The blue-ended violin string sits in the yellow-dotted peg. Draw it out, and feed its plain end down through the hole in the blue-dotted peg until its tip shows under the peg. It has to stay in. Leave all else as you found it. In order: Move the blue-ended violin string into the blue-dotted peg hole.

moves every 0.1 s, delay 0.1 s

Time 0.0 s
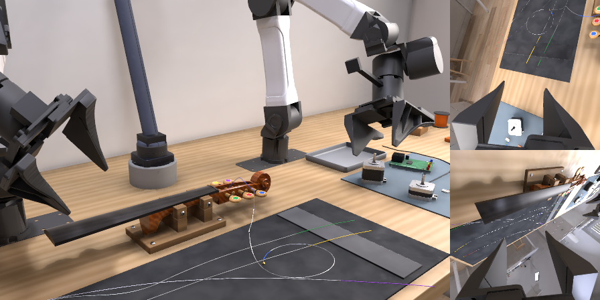C518 R456557382573568502546448572075 L566557429489577437439545565075

hold
R504499503501500503500
R509496509501499507494
R518493515501499513500
R525490520501501519496
R531490523499505523500
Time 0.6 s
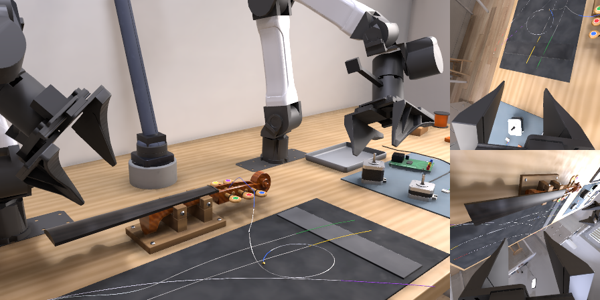C518 R460555386569572508544450575065 L566557429489577437439545565075

R534491524496509525495
R537493524491512525500
R539495524486515523495
R541497525481516520500
R542499526477516516495
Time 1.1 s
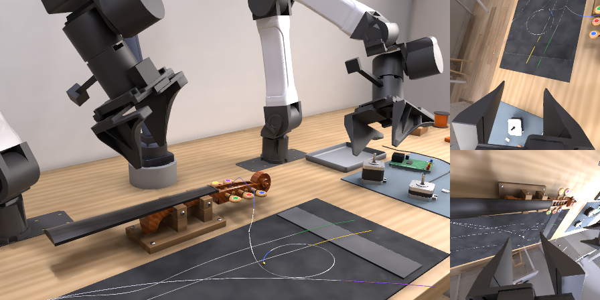C518 R475550400548587505550467580055 L566557429489577437439545565075

R543501526475516509500
R542503525473515503496
R542503524474514496500
R543504522474512491497
R541503519477510486500
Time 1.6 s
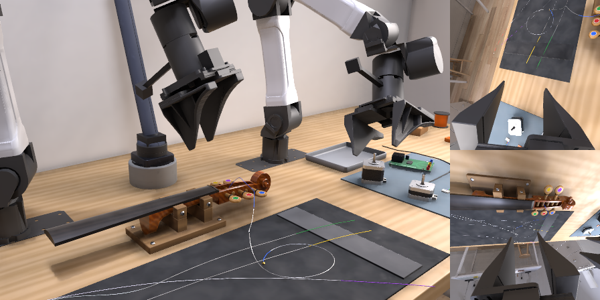C518 R492551415540589478558494581043 L566557429489577437439545565075

R539502516481508484500
R535500512485507483500
R530499508489505484500
R523497504
R516497501
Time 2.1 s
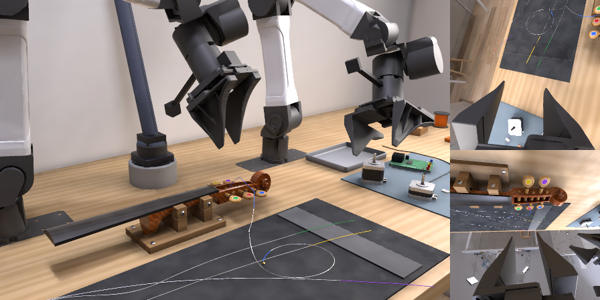C518 R503553422550577459562502579043 L566557429489577437439545565075

R510497499498503494500
hold
hold
R503504500500502497500
R503512502501501497500
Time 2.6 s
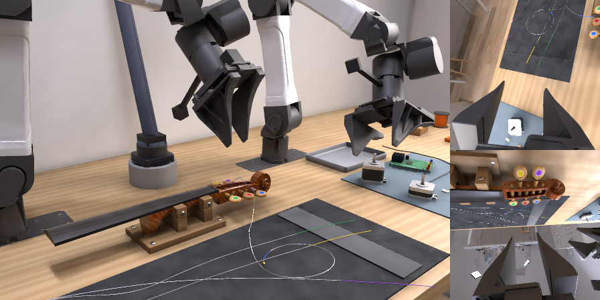C518 R506553422553573457563501578043 L566557429489577437439545565075

R504523504502502495500
R507532505502503493500
R510535505503503491500
R512533505503502492500
R512527505
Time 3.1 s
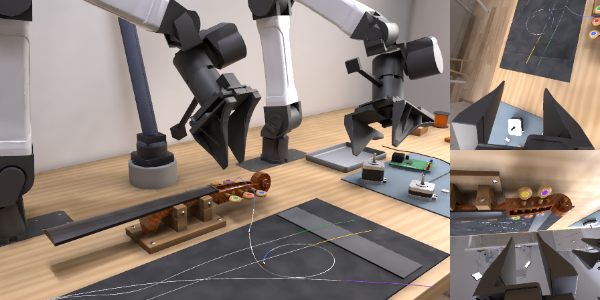C518 R504564423553573456564500577043 L566557429489577437439545565075

R512519505
R510512504
hold
hold
hold
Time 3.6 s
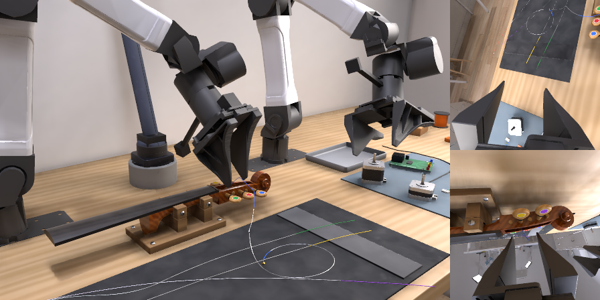C518 R506571424555571457564496577043 L566557429489577437439545565075

R503500501500500498473
R501500501500501500500
R499500501499501501500
R499500500499501501484
hold
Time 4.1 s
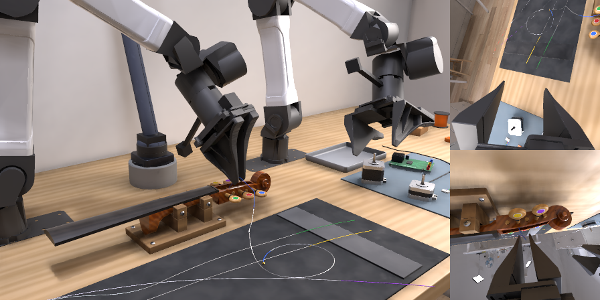C518 R507571424556571458564495577005 L566557429489577437439545565075

hold
hold
hold
hold
R498497500
R498492500500500501500
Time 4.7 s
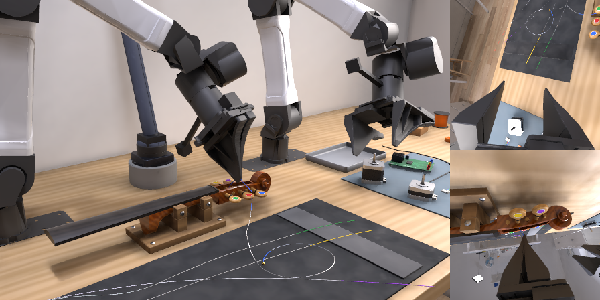C518 R507570424556571457564496577000 L566557429489577437439545565075

R498488500
R498486500
R499486500500501500500
R501488502
R504491504
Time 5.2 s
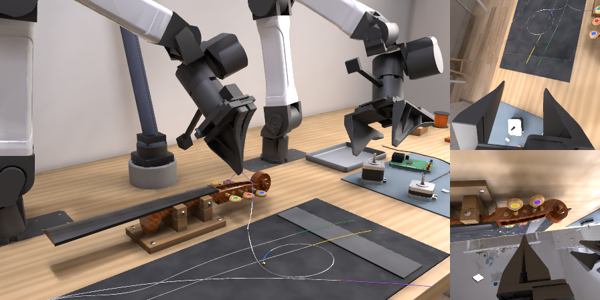C518 R507566425556571457564496577000 L566557429489577437439545565075

R508493506
R509497507499502501500
R508499506
R505500504
hold
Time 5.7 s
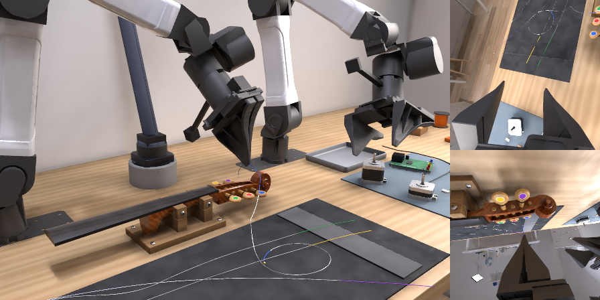C518 R511564428556571458564495577000 L566557429489577437439545565075

hold
hold
R502501499495500501500
R505501501490499501500
R509502502486498501500
